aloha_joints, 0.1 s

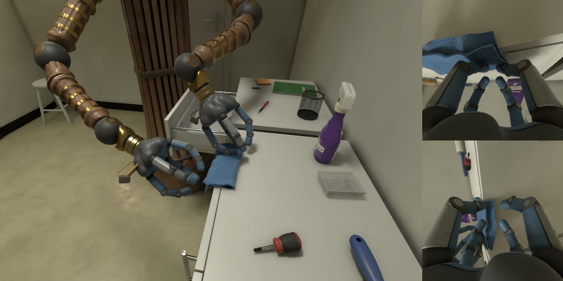R joints 73 50 -102 80 -56 18 -35, 819 -325 794, 77 53 -35, -60 44 -66, 52, tips 0 -35 179, 37 0 179, 0 37 179, -37 0 179. L joints -7 66 -91 63 27 -85 58, 815 -148 833, 61 26 -75, -77 43 -48, 29, tips 0 24 178, 25 0 179, 0 -24 179, -24 0 179. Torso joints 353. Camera 1188 -504 1223, -67 45 -59, 56 83 -1
[-0.121, 1.148, -1.593, 1.096, 0.468, -1.477, 1.013, 0.15, 0.000, 0.024, 0.178, 0.025, 0.000, 0.179, 0.000, -0.024, 0.179, -0.024, 0.000, 0.179, 1.283, 0.866, -1.784, 1.389, -0.970, 0.305, -0.604, 0.27, 0.000, -0.035, 0.179, 0.037, 0.000, 0.179, 0.000, 0.037, 0.179, -0.037, 0.000, 0.179, 0.353]

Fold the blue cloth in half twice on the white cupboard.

[-0.123, 1.145, -1.595, 1.091, 0.467, -1.474, 1.014, 0.18, 0.000, 0.030, 0.181, 0.027, 0.000, 0.180, 0.000, -0.025, 0.179, -0.024, 0.000, 0.179, 1.275, 0.876, -1.786, 1.395, -0.969, 0.297, -0.592, 0.22, 0.000, -0.031, 0.179, 0.032, 0.000, 0.179, 0.000, 0.031, 0.179, -0.031, 0.000, 0.179, 0.353]
